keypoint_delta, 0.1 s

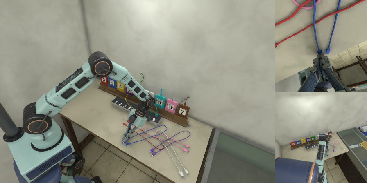R -48 835 587, -45 83 -34, 61 0 -79, 0. Base. Camera 865, 2 62 78, 100 -3 0

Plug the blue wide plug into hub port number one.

R498502513496500504502500497 B500500500
